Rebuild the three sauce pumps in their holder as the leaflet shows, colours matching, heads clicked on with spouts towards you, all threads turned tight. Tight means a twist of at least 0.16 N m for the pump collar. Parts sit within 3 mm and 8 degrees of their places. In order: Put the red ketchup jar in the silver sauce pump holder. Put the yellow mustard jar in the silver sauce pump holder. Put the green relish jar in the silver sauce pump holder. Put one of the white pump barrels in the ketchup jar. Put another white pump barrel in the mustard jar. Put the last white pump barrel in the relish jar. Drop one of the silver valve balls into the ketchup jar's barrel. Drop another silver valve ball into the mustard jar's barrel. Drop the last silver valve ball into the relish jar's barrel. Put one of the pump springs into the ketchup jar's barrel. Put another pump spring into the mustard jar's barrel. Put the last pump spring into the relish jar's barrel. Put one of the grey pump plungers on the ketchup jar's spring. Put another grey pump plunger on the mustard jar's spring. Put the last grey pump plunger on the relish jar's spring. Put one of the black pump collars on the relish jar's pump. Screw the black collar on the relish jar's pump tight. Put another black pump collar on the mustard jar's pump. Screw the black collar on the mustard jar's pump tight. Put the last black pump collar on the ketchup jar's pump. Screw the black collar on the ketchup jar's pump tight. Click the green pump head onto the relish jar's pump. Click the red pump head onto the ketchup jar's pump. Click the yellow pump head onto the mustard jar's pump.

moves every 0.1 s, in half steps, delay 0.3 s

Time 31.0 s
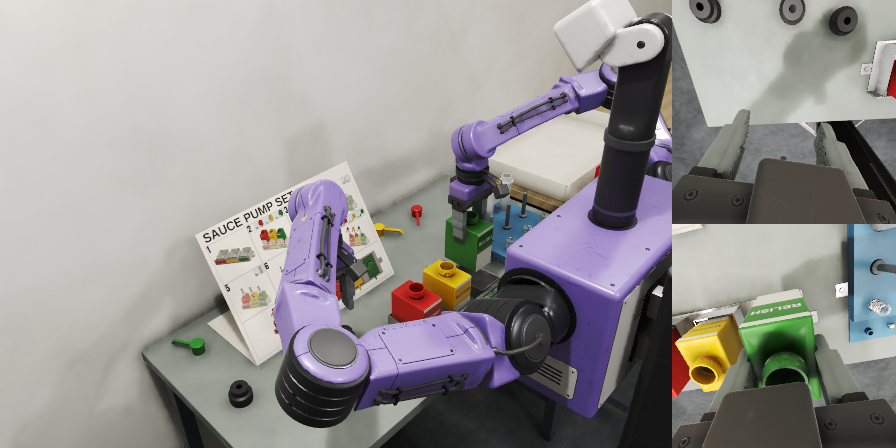C533 R562694534500600500575500567058e640620558 L484677455500600500588500548068e486626372

hold
R499508501
R499518501499498499500
R499528501
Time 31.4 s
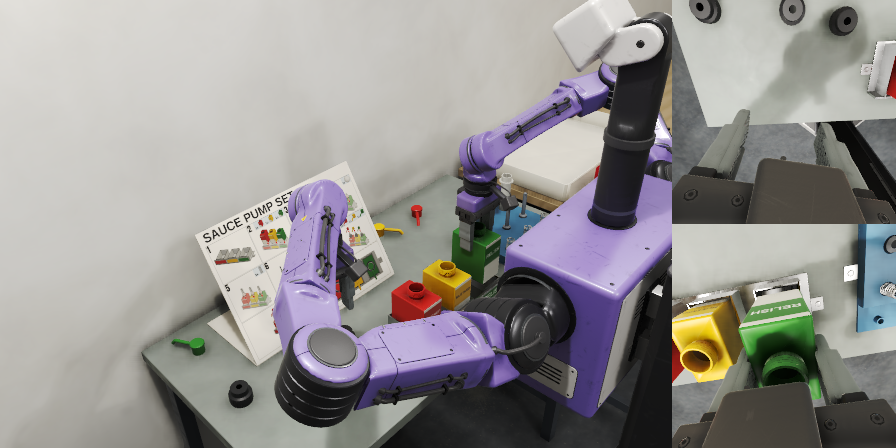C533 R564696530500600501574500567058e640620558 L484678455500600500588500548068e486626372

R499530501
R499532499
R500532500
R501532499e496520507
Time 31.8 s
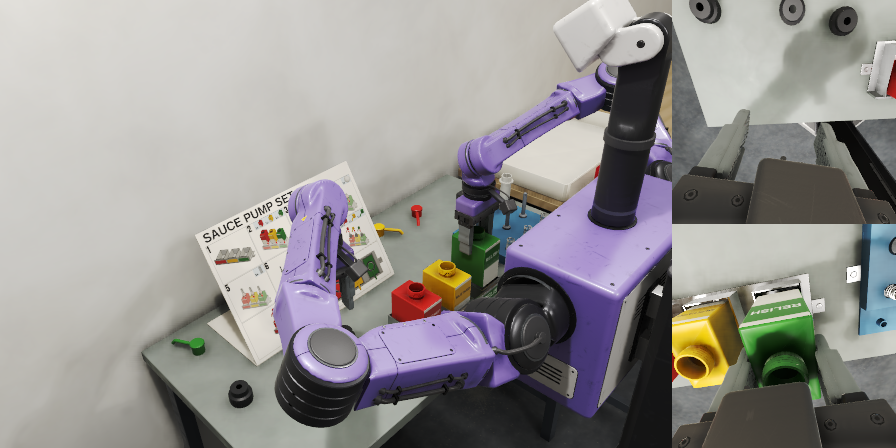C533 R564700531501600500574500568058e639621558 L484678455500600500588500548068e486626372

R501532499
R500528500
R500524500
R500516500
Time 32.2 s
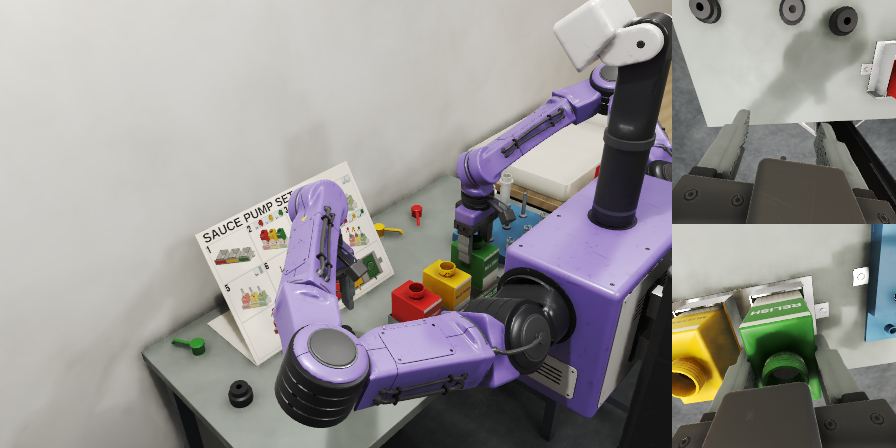C533 R563706530501600500574500568058e637625560 L484678455500600500588500548068e486627372

hold
hold
hold
R500500500500500500500
